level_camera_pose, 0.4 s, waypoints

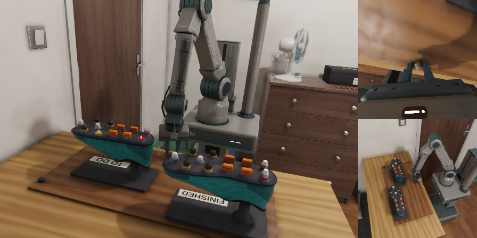R 3 488 905, -2 98 22, -100 0 -9, 28. Base. Camera 1334, 2 36 93, 100 -6 0
R501622476498598522400500491028 B500500500

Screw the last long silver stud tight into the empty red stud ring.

R501622476498598522400500491000
